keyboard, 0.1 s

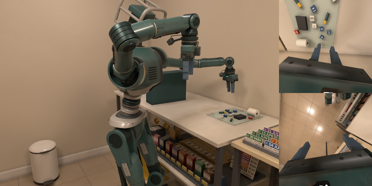R 200 165 963, 0 100 0, 36 0 93, 110. L 642 400 1612, 12 99 -1, -28 4 96, 31. Base. Camera 562, 0 24 97, 100 2 0

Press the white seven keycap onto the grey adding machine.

L> d10 f22 s5 i1 e3
